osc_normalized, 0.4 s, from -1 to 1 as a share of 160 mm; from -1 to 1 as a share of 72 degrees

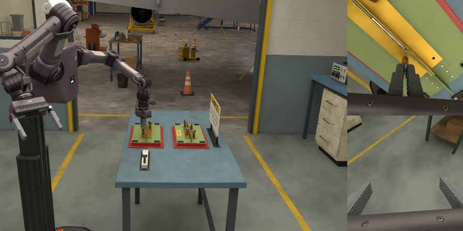R 227 -672 445, 59 -54 -60, -67 -74 1, 110. L 452 354 89, 0 0 -100, 68 -73 0, 6. Base. Camera 653 -1698 853, 0 95 -31, 100 2 3

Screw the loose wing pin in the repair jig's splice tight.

[0.000, 0.000, 0.000, 0.000, 0.000, 0.000, -1.00, 0.002, 0.003, 0.003, 0.002, -0.001, -0.229, 0.96, 0.000, 0.000, 0.000]
